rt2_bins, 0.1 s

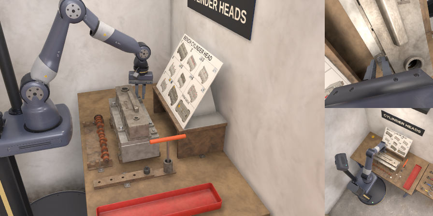R 509 26 134, -8 0 -100, -98 19 8, 18. Base. Camera 261 -1239 793, 24 84 -49, 96 -28 -1

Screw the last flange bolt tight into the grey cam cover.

0 128 128 127 132 127 170 212 128 128 128
